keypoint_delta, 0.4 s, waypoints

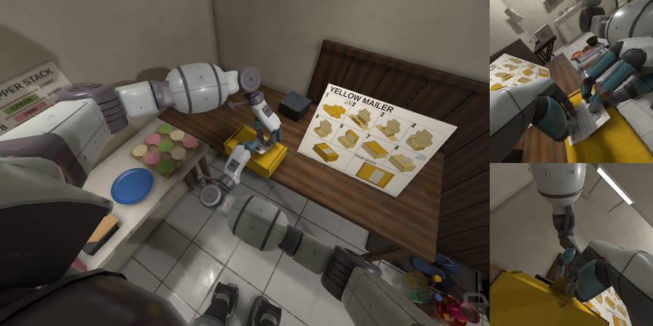R 35 615 468, 55 45 71, 31 -89 33, 0, tips 21 47 153, 30 66 153, 6 68 153. L 85 632 524, -1 100 1, -83 -1 56, 11, tips 22 -43 152, 30 -75 154, 6 -75 154. Base. Camera 1522, 0 84 54, 100 0 0

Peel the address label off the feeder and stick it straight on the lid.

R497497497498508497503494501t500497499i500505500m500504500 L499509501502499498495499503t499499500i500502500m500500500 B500500500
